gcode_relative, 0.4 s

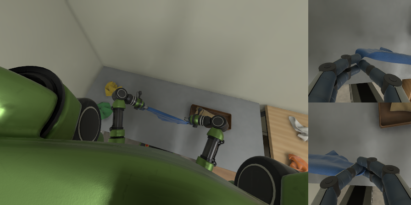R 360 -146 1045, 16 21 -97, 0 -98 -21, 0, tips 0 -3 146, 12 4 146, -12 7 148. L 357 186 1047, 16 -21 -96, 0 -98 21, 0, tips 0 6 146, 12 -6 147, -12 -5 147. Base. Head 18 66. Camera 88 18 1823, 39 13 -91, 30 -95 0

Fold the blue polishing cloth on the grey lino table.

T1 G91 G1 X-0.9 Y-1.2 Z1.5
T2 G91 G1 X0.6 Y0.0 Z2.4 A0.3 B-0.5 C0.1 S0.0
